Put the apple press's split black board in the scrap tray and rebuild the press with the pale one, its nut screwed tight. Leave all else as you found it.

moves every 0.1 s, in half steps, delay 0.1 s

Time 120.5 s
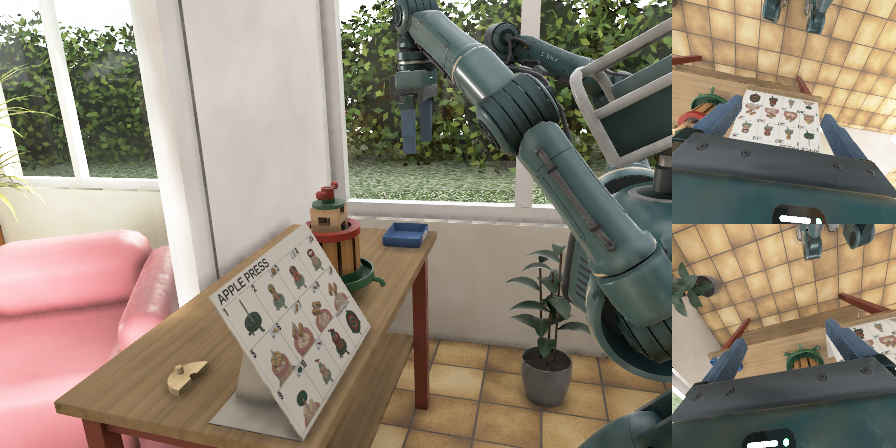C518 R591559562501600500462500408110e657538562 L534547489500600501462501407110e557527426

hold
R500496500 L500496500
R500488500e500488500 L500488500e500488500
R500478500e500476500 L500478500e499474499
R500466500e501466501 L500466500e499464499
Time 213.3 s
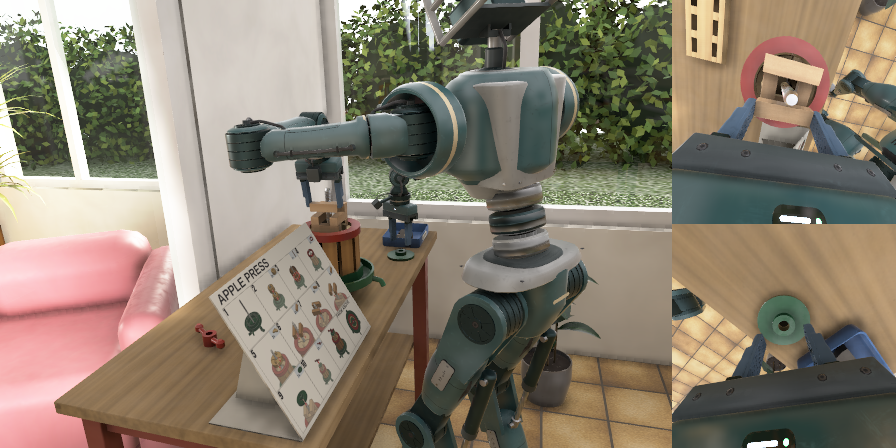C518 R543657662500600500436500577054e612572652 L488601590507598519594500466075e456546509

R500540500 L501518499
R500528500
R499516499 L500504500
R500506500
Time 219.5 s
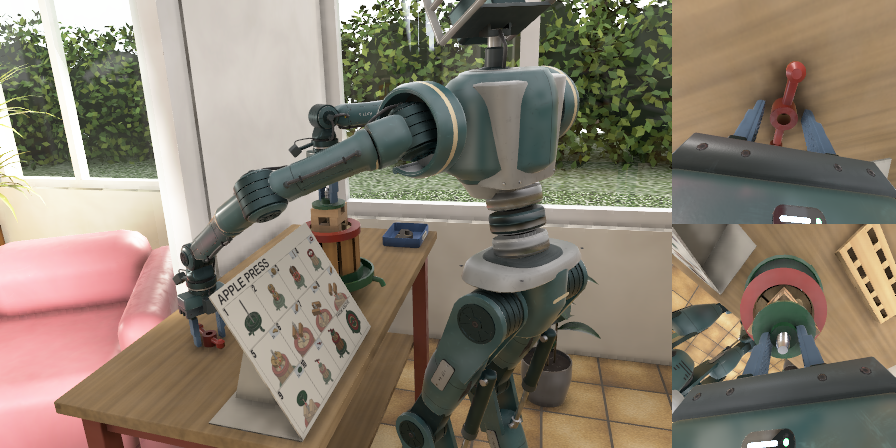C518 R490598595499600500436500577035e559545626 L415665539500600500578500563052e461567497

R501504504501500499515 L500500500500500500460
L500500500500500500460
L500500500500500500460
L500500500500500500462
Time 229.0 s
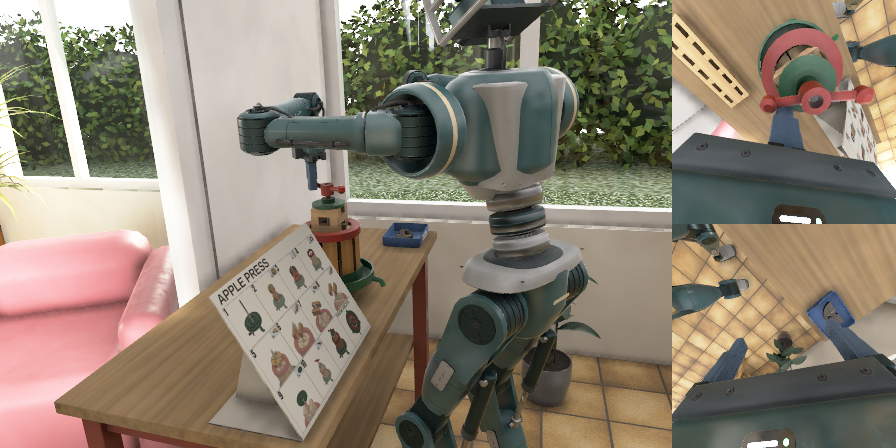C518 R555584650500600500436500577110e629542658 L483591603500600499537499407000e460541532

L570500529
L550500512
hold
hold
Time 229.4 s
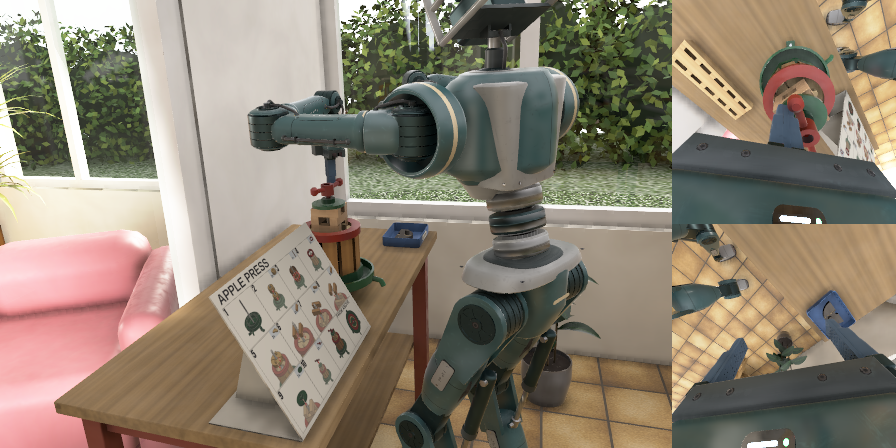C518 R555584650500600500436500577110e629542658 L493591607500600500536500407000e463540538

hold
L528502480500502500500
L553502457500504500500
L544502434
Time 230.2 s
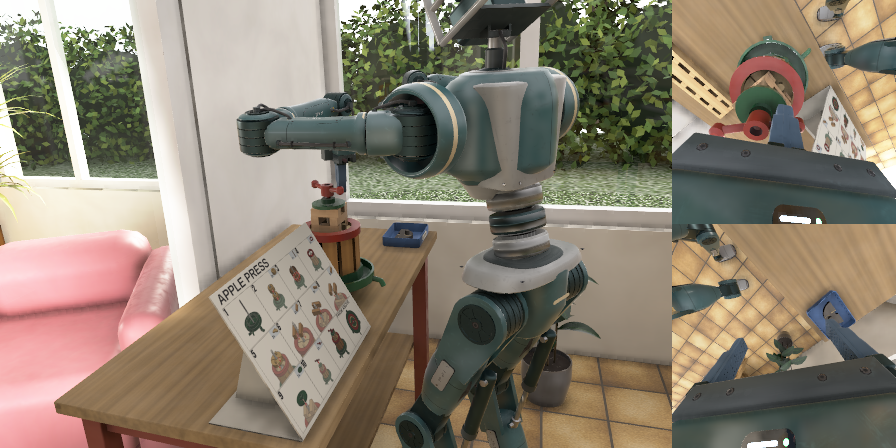C518 R555584650500600500436500577110e629542658 L496591587500600501532500405000e458542522

L422500489499504499500
L427500524499504499500e498494490
L440502551
L467500571500502503500
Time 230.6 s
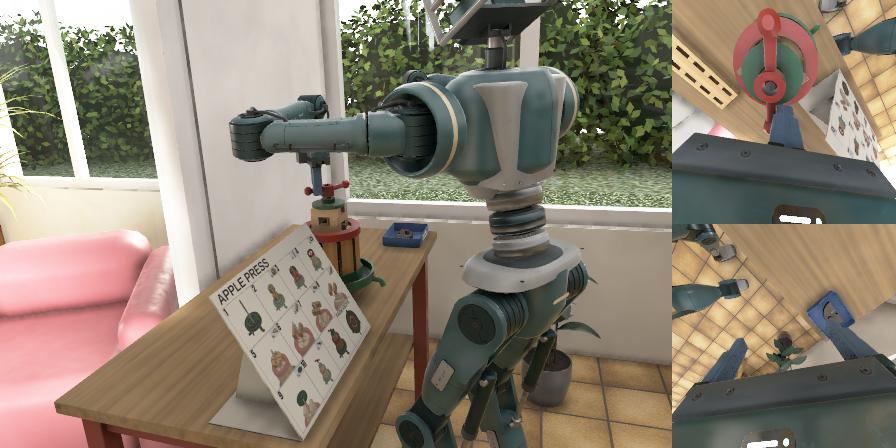C518 R555584649500600500436500577110e629541658 L481592591501600500530500405000e457541519

L497500578500504503500
L531500572
L558502556501504501500
L573502528
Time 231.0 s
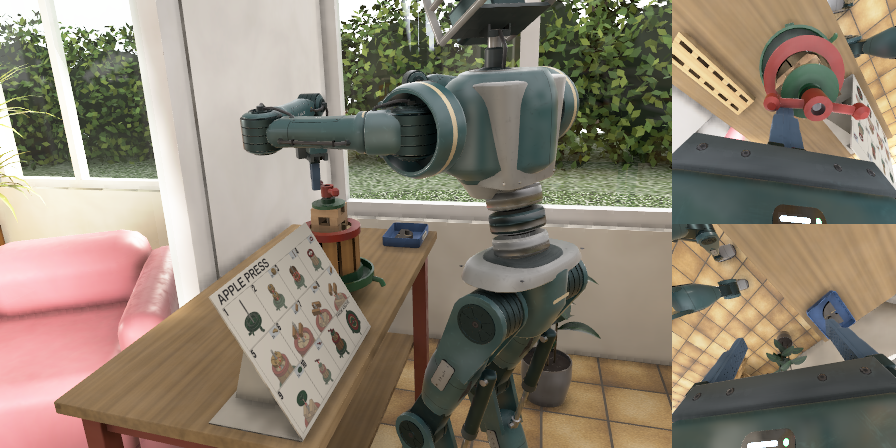C518 R555584650500600500436500577110e629542658 L486592606500600500527500404000e461541535

L578502497500504500500
L569500463
L551500438501502499500
L521502426501504499500
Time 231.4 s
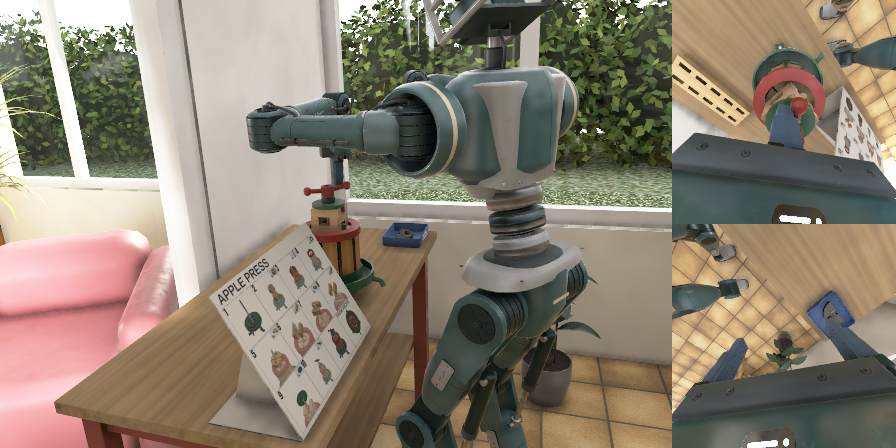C518 R555584650500600500436500577110e629542658 L500592599500600500525500403000e461541535

L492502422
L458502434499502499500
L436502454499504499500
L425502486e491498449
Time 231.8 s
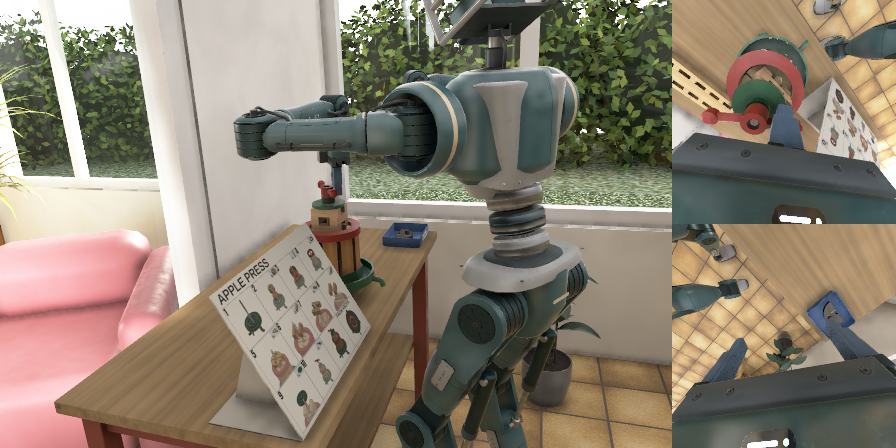C518 R555584650500600500436500577110e629542658 L493592586500600500522500402000e457542520

L422500517500502500500e498496484
L437500548500504500500e503496520
L462500569
L494500578499504501500
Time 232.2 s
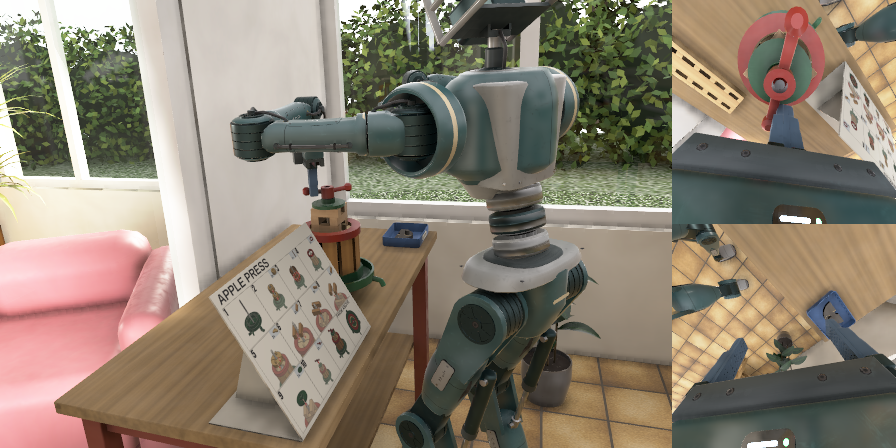C518 R555584649500600500436500577110e629542658 L480592594501600500520500402000e458542522

L525502575
L553502557501502501500
L571500533501502501500
L576500502501502501500
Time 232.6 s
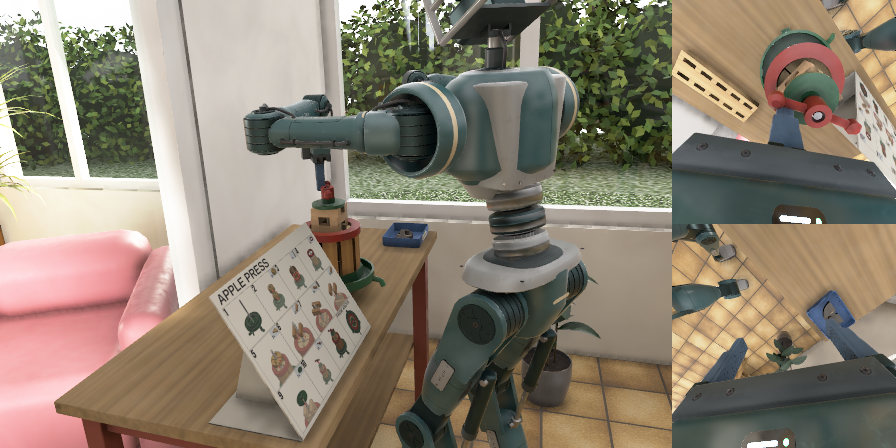C518 R555584649500600500436500577110e629542658 L490593606500600499518499402000e462542537

L573502470
L553502443
L529502430501500499500
L513502440
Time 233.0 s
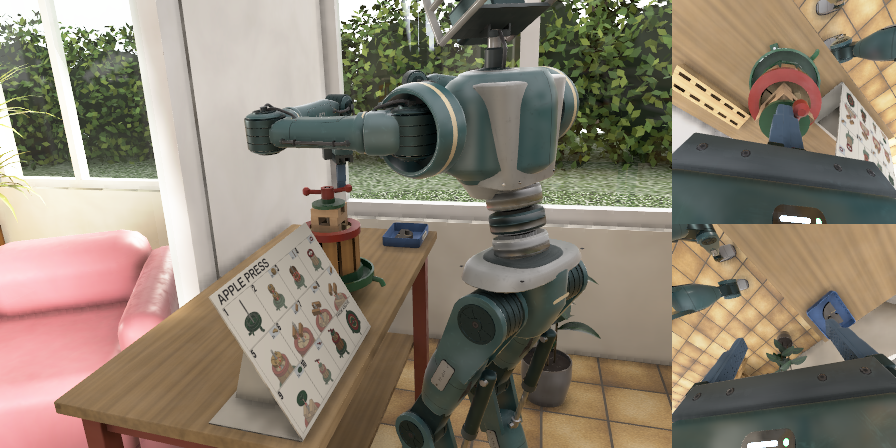C518 R555584650500600500436500577110e629542658 L501593596499600500517501401000e461542533

L494500455
L482500466
L481502473
L484502479
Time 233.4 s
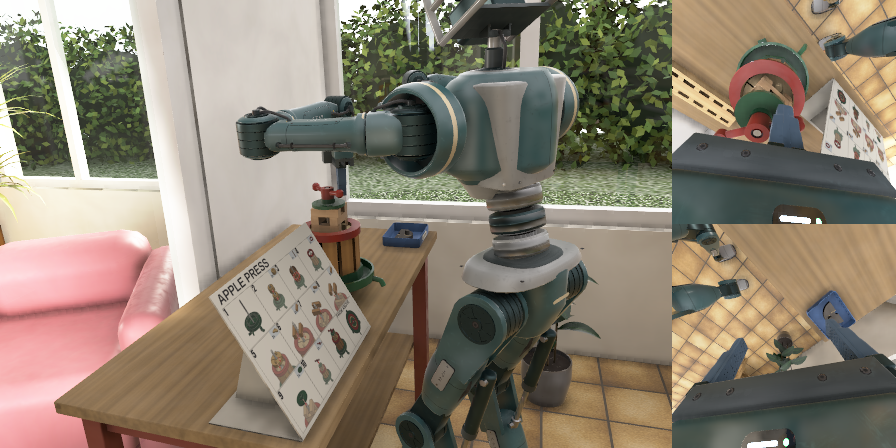C518 R555584650500600500436500577110e629542658 L499593588500600501517501401000e458543525

L484500485
L490500487
hold
hold
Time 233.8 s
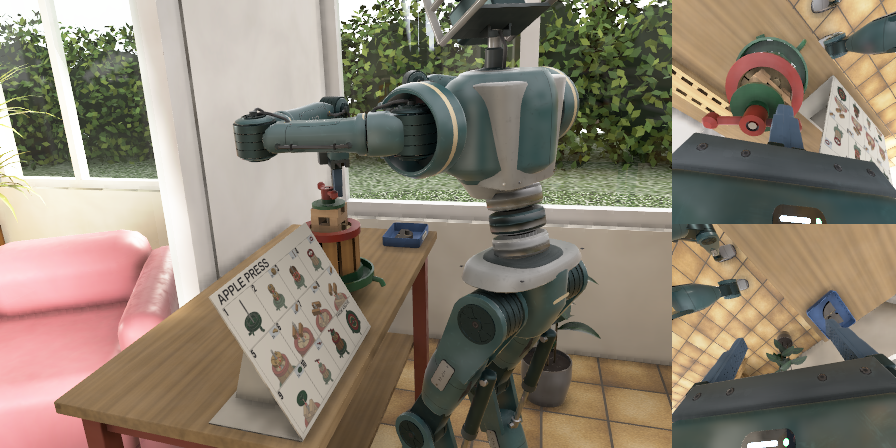C518 R555584650500600500436500577110e629542658 L497593587500600501517501401000e458543522

L503500497
L509498503
L510484504
L504466501500500500540e501478504
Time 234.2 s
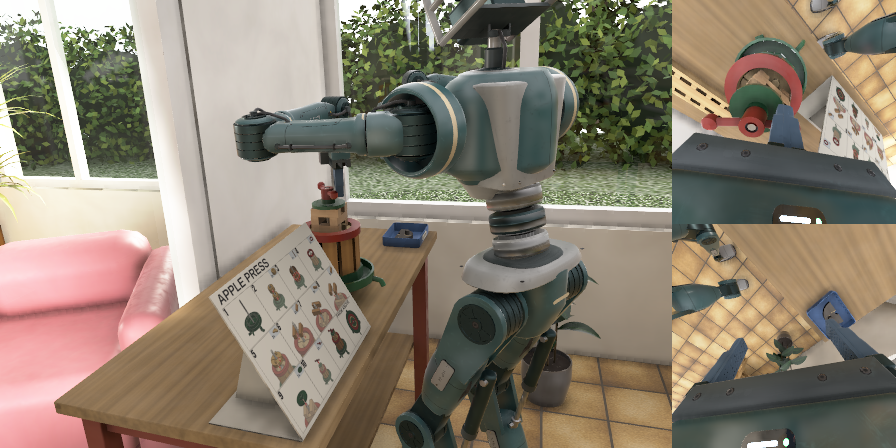C518 R555584649500600500436500577110e629542658 L498592587500600500517500401000e458542524

L497444494500500500540e500468494
L488432480500502500540e498468482
L477438452499514499540e492476448
L463452428499524499540
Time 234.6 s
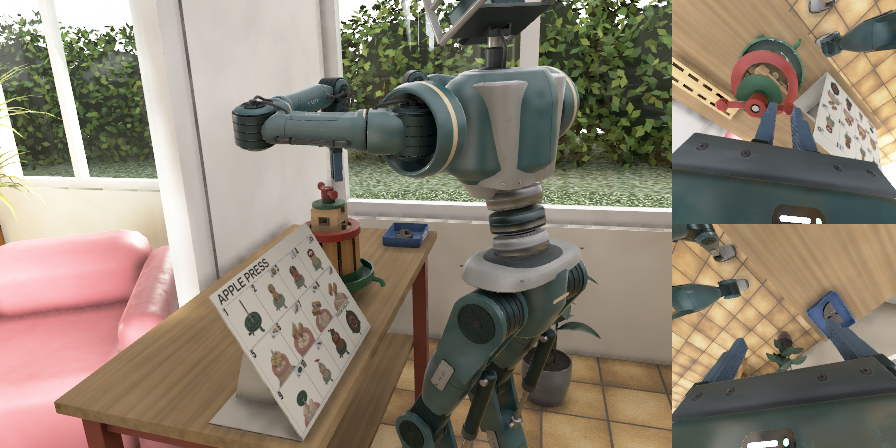C518 R555584650500600500436500577110e629541658 L496579582500600500513500401030e457536518

L456460416500526500540
L455462412499526501540
L456464413497524500540
L459466419499524499540
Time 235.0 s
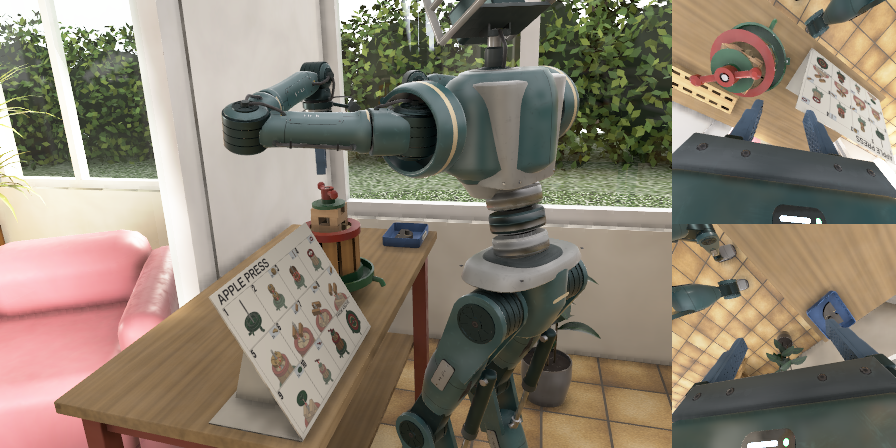C518 R555584650500600500436500577110e629541658 L486570564500600500493500400066e457535497

L469474440500518500540
L480484461499510501535
L490494482497506500500
hold
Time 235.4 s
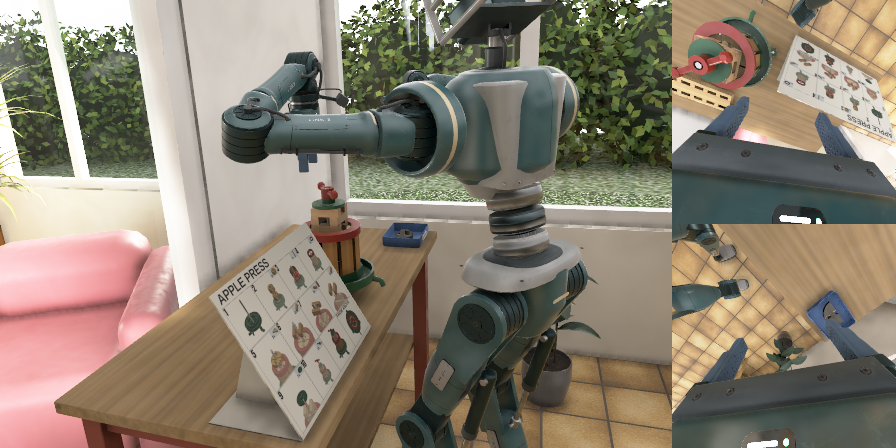C518 R555584650500600500436500577110e629541658 L481566554500600500483500401102e459536486

hold
hold
hold
hold
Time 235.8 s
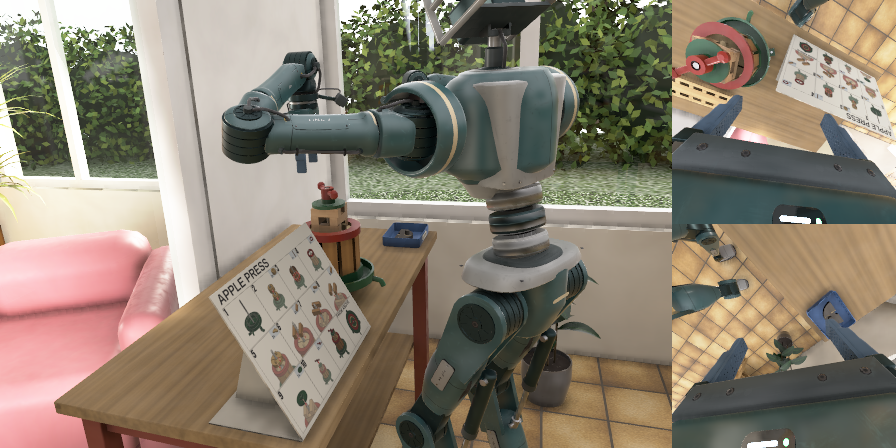C518 R555584650500600500436500577110e629541658 L481566554500600500483500401110e459536486

hold
hold
hold
hold
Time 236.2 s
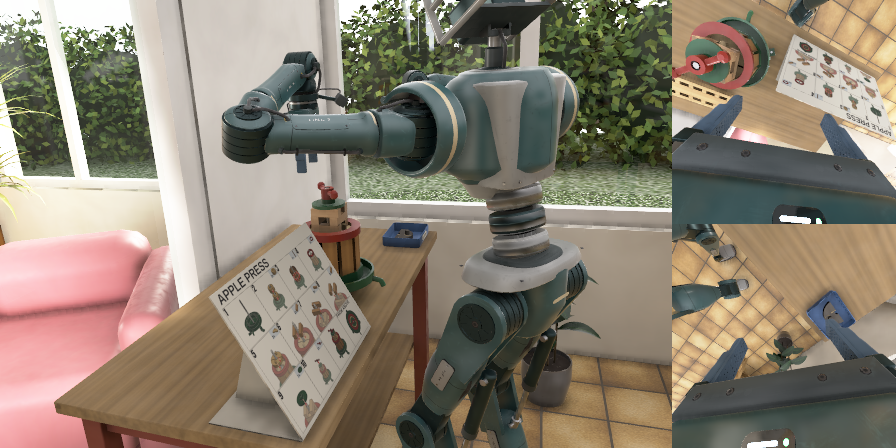C518 R555584650500600500436500577110e629541658 L481566554500600500483500401110e459536487

hold
hold
hold
hold
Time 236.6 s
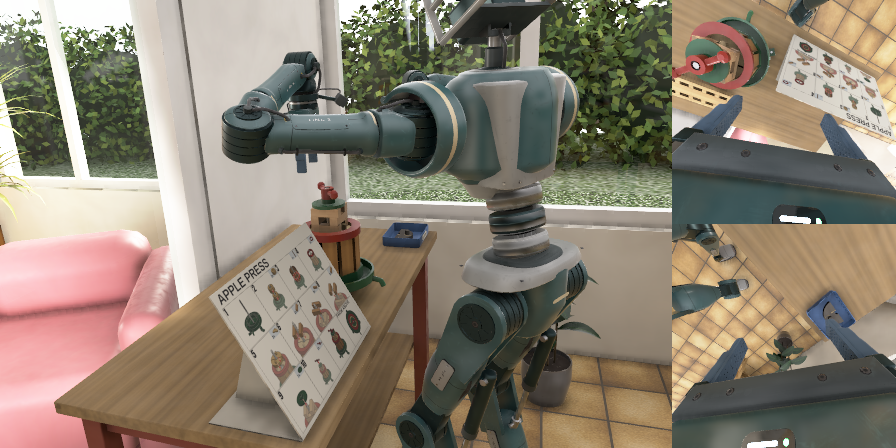C518 R555584650500600500436500577110e629541658 L481566554500600500483500401110e459536487

done
